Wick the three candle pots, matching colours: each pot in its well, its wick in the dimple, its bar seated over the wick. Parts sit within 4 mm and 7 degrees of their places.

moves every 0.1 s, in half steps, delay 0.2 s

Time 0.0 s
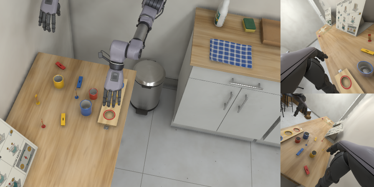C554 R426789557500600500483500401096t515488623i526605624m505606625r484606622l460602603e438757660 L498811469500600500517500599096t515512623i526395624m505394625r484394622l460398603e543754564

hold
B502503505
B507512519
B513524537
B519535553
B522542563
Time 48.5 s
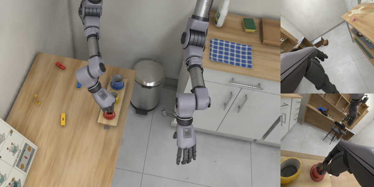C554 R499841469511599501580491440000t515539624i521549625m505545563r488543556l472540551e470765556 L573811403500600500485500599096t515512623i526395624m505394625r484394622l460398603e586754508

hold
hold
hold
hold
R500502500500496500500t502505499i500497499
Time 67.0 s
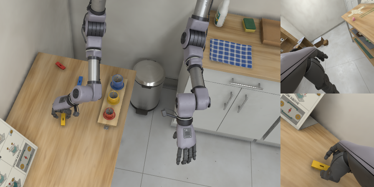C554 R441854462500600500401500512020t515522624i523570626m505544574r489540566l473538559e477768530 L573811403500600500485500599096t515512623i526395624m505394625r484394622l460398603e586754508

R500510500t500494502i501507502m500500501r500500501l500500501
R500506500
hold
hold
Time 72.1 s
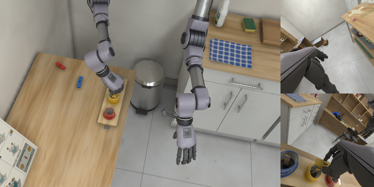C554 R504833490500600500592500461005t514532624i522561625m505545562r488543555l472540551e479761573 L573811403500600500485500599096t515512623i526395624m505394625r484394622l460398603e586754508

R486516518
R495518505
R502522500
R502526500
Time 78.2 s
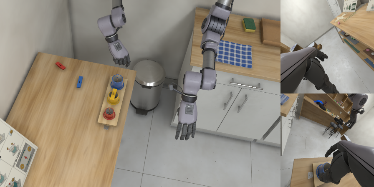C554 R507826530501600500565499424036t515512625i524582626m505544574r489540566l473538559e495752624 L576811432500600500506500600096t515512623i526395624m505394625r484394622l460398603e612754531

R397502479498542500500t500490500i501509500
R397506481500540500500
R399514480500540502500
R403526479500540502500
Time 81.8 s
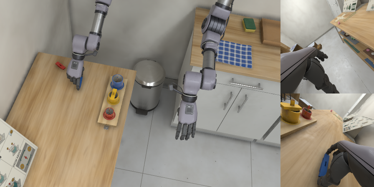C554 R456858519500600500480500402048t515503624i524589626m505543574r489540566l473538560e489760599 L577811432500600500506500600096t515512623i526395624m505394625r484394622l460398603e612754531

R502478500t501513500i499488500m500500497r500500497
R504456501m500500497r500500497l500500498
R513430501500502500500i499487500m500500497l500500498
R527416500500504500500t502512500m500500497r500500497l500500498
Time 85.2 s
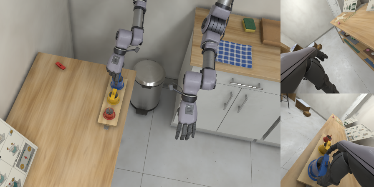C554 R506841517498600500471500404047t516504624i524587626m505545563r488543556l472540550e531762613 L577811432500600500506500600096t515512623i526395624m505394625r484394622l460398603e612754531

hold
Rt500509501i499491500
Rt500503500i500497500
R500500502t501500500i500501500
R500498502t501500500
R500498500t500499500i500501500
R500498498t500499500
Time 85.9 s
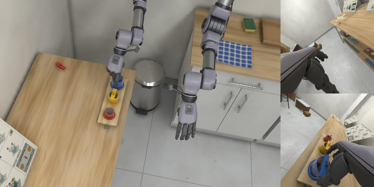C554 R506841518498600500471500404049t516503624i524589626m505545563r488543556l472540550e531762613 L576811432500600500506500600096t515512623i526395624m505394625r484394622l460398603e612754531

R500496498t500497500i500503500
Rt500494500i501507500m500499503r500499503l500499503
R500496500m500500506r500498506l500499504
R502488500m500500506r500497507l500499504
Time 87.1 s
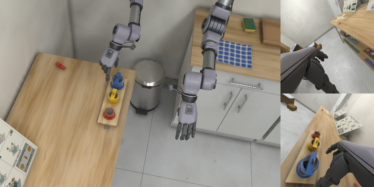C554 R495835522499600501446500416059t515496624i525596626m505543574r489540566l473538559e526761617 L577811432500600500506500600096t515512623i526395624m505394625r484394622l460398603e612754531

R417500532500560502500
R417500530500560502500
R417500530500560502500
R415500532500560500500
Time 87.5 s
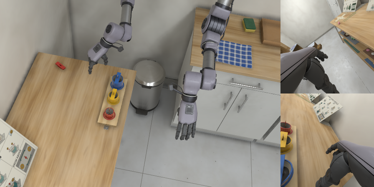C554 R477835529499600501416500446059t515496624i525596626m505543574r489540566l473538559e515760618 L576811432500600500506500600096t515512623i526395624m505394625r484394622l460398603e612754531

R415500532500560500500
R415502532502560500500
R417502532502560500500
R417506532500560502500
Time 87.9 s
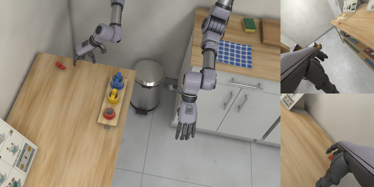C554 R460835535500600500401500487059t515496624i525596626m505543574r489540566l473538559e503760615 L576811432500600500506500600096t515512623i526395624m505394625r484394622l460398603e612754531

R417510532500560502500
R418520529500560500500
R422528528502560500500
R432546526502560500500
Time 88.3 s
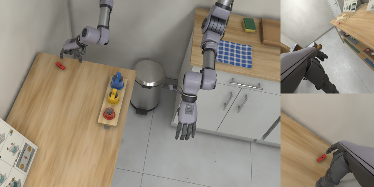C554 R442837542500600500405500530059t515496624i525596626m505543574r489540566l473538559e491758608 L577811432500600500506500600096t515512623i526395624m505394625r484394622l460398603e612754531

R445558521500558500500
R466560512500544502500
R485550506500528502500
R500530502
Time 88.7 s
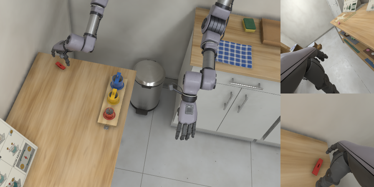C554 R429847547500600500426500567059t515496624i525596626m505543574r489540566l473538559e485759594 L576811432500600500506500600096t515512623i526395624m505394625r484394622l460398603e612754531

R500510502
R500500500500500500500
R500500500
hold
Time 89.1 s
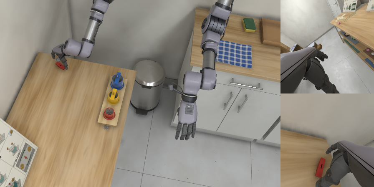C554 R428852547500600500431500573059t515496624i525596626m505543574r489540566l473538559e486761586 L576811432500600500506500600096t515512623i526395624m505394625r484394622l460398603e612754531

R500502500t500502500i500498500
R498510500t500506500i500495500
R498518500
R498524500t499503500i500499500
R500522500t500511501i499489501m500500499r500500499l500500499
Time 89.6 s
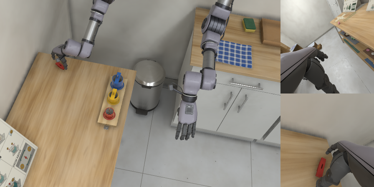C554 R428853547500600500431500573053t516500624i525593626m505543574r489540566l473538559e487761585 L576811432500600500506500600096t515512623i526395624m505394625r484394622l460398603e612754531

R500516500t500501500i500499500m500501500r500500501l500500501
R500510500t500508500i499493500m500500499r500500499l500499500
Rt499496499i500504499m500500501r500500501l500500501
hold
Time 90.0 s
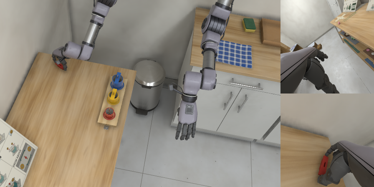C554 R428857547500600500431500573044t515506625i524587626m505544574r489540566l473538559e488761580 L577811432500600500506500600096t515512623i526395624m505394625r484394622l460398603e612754531

Rt500495500
Rt500498500
Rt501502500i500498500
Rt500506500i499494500
Rt500509500i499491500
Rt500506500i500499500
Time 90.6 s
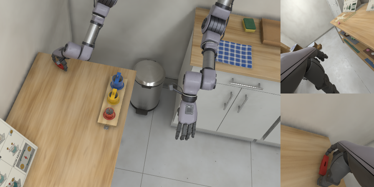C554 R428858547500600500431500573048t515503624i524590625m505543575r489540566l473538560e488761580 L576811432500600500506500600096t515512623i526395624m505394625r484394622l460398603e612754531

Rt500504500i499495500m500500499r500500499l500500499
Rt500507500i499491500m500500497r500500497l500500497
R500496500t501510499i499487499
R500476500500494500500t501511499i499490499m500500497r500500497
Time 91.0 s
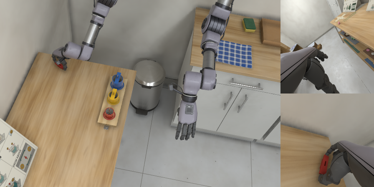C554 R428858547500600500431500573039t515510624i524585626m505543575r489540566l473538560e488762580 L577811432500600500506500600096t515512623i526395624m505394625r484394622l460398603e612754531

R501452498500484500500t501513499i499489499m500500497r500500497l500500498
R509426488500466500500m500500497l500500498
R526412471500450500500m500500497r500500497l500500498
R546418450500442500500t502512499m500500497r500500497l500500498
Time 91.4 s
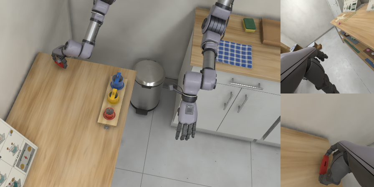C554 R428853547500600500428500569037t514510624i524582626m505543571r489540562l473538557e487761586 L577811432500600500506500600096t515512623i526395624m505394625r484394622l460398603e612754531

R561436435500438498500
R570460420500438498500m500500497r500501497l500501498
R573478417500440500500
R576490413500438500500m500500497l500501498
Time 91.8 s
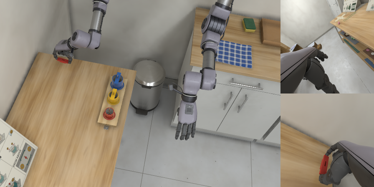C554 R436836538500600500407500536037t514511624i524582626m505543567r489540559l473538554e487758601 L576811432500600500506500600096t515512623i526395624m505394625r484394622l460398603e612754531

R577496415500440498500m500501498r500501499
R575500415500440498500
R575500415498440500500m500501499r500502499l500501499
R575502415498440500500
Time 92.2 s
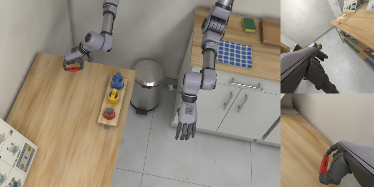C554 R452833520500600501400500493037t514511624i524582626m505544564r488541557l473539552e497763598 L577811432500600500506500600096t515512623i526395624m505394625r484394622l460398603e612754531

R577502415500440498500
R575502415500440498500
R576500413500438498500
R575502417498440499500
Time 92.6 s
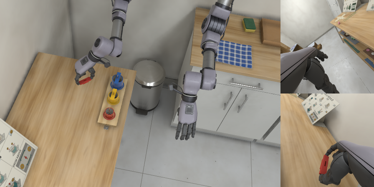C554 R467833503500600501412500452037t514511624i524582626m505545563r488543556l472540551e508767592 L577811432500600500506500600096t515512623i526395624m505394625r484394622l460398603e612754531

R574502413498440499500
R575506415500440498500
R573508417500442498500
R559512435500456500500
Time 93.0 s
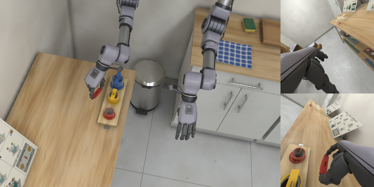C554 R483834485500600501441500419037t514511624i524582626m505545563r488543556l472540551e516769582 L577811432500600500506500600096t515512623i526395624m505394625r484394622l460398603e612754531

R538514458500474500500
R518512481500488498500
Rt503512500
hold
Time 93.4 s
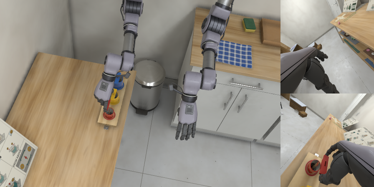C554 R495836471499600501470501405037t514511624i524582626m505545563r488543556l472540551e521768570 L577811432500600500506500600096t515512623i526395624m505394625r484394622l460398603e612754531

hold
hold
hold
hold
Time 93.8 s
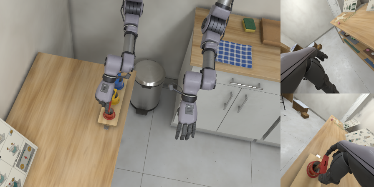C554 R496837470500600500471500404037t515511625i524582626m505545563r488543556l472540551e521768570 L576811432500600500506500600096t515512623i526395624m505394625r484394622l460398603e612754531

R506504499500500502500
R509508496
R509512496
R504518499
R500524500
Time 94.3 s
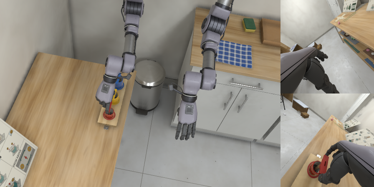C554 R497837470499600501471500404037t515511625i524582626m505545563r488543556l472540551e522768569 L577811432500600500506500600096t515512623i526395624m505394625r484394622l460398603e612754531

R500528500
R500528500
R502526501500502500500
R502520500t501512499
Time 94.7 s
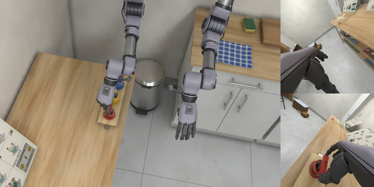C554 R497842470500600501471500404037t515511625i524582626m505545563r488543556l472540551e522768567 L577811432500600500506500600096t515512623i526395624m505394625r484394622l460398603e612754531

R500512500
hold
hold
R500502500
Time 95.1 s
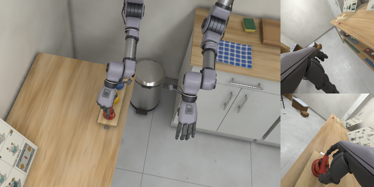C554 R498846470500600501471500404037t515511625i524582626m505545563r488543556l472540551e522767565 L577811432500600500506500600096t515512623i526395624m505394625r484394622l460398603e612754531

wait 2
R500500502t501509499i500491499
Rt500503500i500497500
R500498500t500499500i500501500
hold
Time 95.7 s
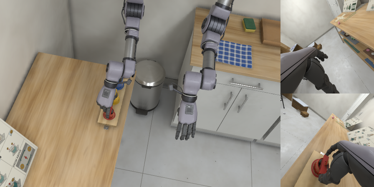C554 R498846470500600501470500404038t515511624i524582626m505545563r488543556l472540551e522767566 L576811432500600500506500600096t515512623i526395624m505394625r484394622l460398603e612754531

Rt500499500i500501500
R500496500t500499500i500501500
Rt500497500i500503500
R500496500t501493500i501506500m500499503r500499503l500499502
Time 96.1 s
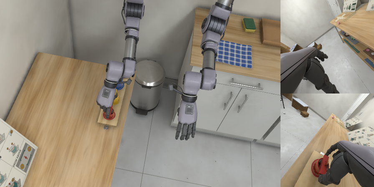C554 R498846470500600501470500404040t515509625i524584626m505545563r488543556l472540551e522767566 L577811432500600500506500600096t515512623i526395624m505394625r484394622l460398603e612754531

R500490500t501490500i501509500m500499507r500497506l500499504
R500480500t500489500i501511500m500498507r500497506l500499505
R500468500t500492500m500500506r500498506l500499505
R502454500m500500505r500500505l500499504
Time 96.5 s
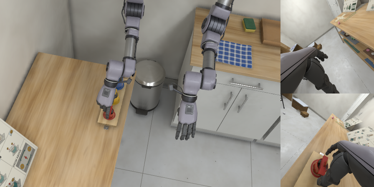C554 R498844470500600501470500404052t515501625i525592626m505543568r488541560l473539554e522768566 L577811432500600500506500600096t515512623i526395624m505394625r484394622l460398603e612754531

R502434500l500499503
R500416500r500500502
R500408498l500500501
R500410500
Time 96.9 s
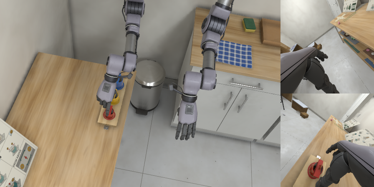C554 R498833470499600500470500404061t515495625i525598626m505543574r489540565l473538559e522768570 L577811432500600500506500600096t515512623i526395624m505394625r484394622l460398603e612754531

R500428500
R500446500
R500470498
hold
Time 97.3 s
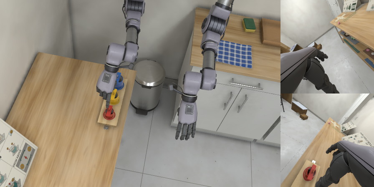C554 R498816470499600500470500404061t515495625i525598626m505543574r489540566l473538559e523768572 L577811432500600500506500600096t515512623i526395624m505394625r484394622l460398603e612754531

hold
hold
hold
hold
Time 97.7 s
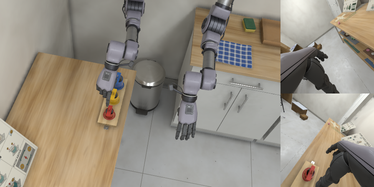C554 R498813470500600501470500404061t515495625i525598626m505543574r489540566l473538559e522768571 L577811432500600500506500600096t515512623i526395624m505394625r484394622l460398603e612754531

hold
hold
hold
hold
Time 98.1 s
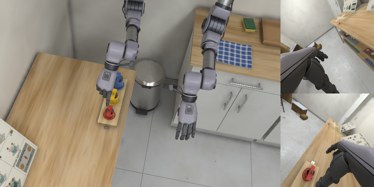C554 R498813470500600501470500404061t515495625i525598626m505543574r489540566l473538559e522768571 L576811432500600500506500600096t515512623i526395624m505394625r484394622l460398603e612754531

hold
hold
hold
hold
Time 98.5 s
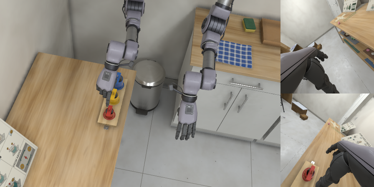C554 R498813470500600501470500404061t515495625i525598626m505543574r489540566l473538559e522768571 L576811432500600500506500600096t515512623i526395624m505394625r484394622l460398603e612754531

done
